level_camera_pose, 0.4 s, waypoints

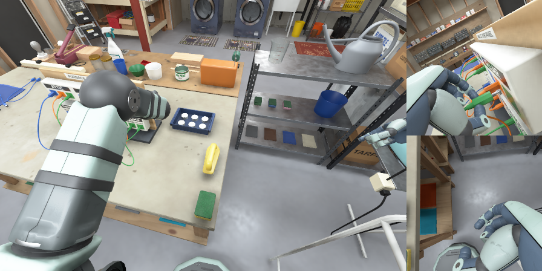R 397 331 271, -81 58 -6, 47 72 51, 20, tips 14 17 90, 14 62 91, 5 37 63, -8 34 55. L -327 464 546, -30 81 51, 90 41 -13, 3, tips 14 -27 91, 15 -47 92, 6 -38 53, -9 -36 48. Base. Head 10 49. Camera 678, 0 75 66, 100 0 0
R599583318419558494547572551020t500500500i500500500m500500500r500500500 L418616387470581551590541487003t500500500i500500500m500500500r500500500 B500500500 E500500

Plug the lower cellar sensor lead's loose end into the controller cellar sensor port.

L419616388470581550590541487000t501494498i501505497r500500499
